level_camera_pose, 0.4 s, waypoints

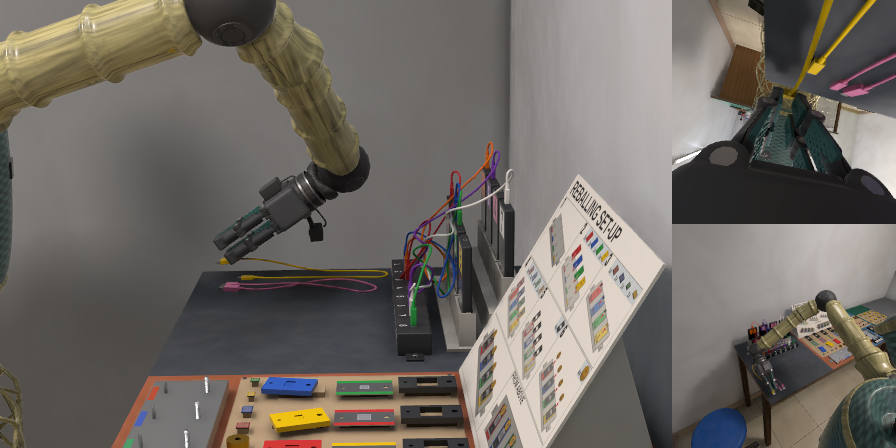R -187 466 1809, -83 56 3, -4 0 -100, 15. Base. Camera 521, -1 23 97, 100 3 0
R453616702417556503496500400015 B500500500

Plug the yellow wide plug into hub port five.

R476603681454589502497500400008
